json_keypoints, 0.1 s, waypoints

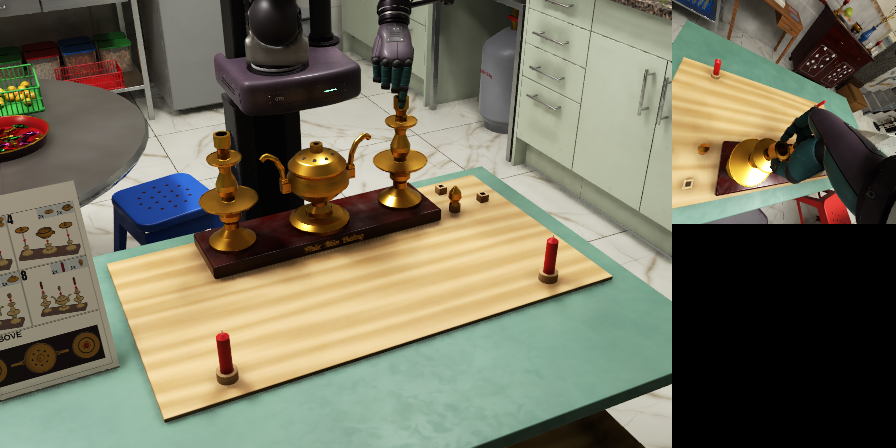R 414 132 262, 0 0 -100, 90 -44 0, 19, tips 16 23 124, 15 69 125, 6 45 69, -10 42 62, -21 40 56. Base. Camera 1680 -517 809, -80 32 -50, 39 92 -3
{"arm": {"points": [413.3, 131.7, 381.9, 396.5, 140.2, 261.8, 431.1, 123.3, 262.0], "thumb": [15.8, 23.2, 124.3], "index": [14.9, 68.6, 125.2], "middle": [6.3, 44.8, 68.9], "ring": [-9.6, 41.9, 62.1], "little": [-21.1, 40.5, 56.2]}, "base": [0.0, 0.0, 0.000]}

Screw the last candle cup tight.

{"arm": {"points": [413.8, 130.8, 382.3, 397.1, 138.9, 262.3, 430.7, 122.7, 262.3], "thumb": [2.6, 25.7, 124.3], "index": [28.2, 66.0, 125.2], "middle": [6.3, 44.7, 68.5], "ring": [-9.7, 41.9, 61.7], "little": [-21.1, 40.5, 55.7]}}
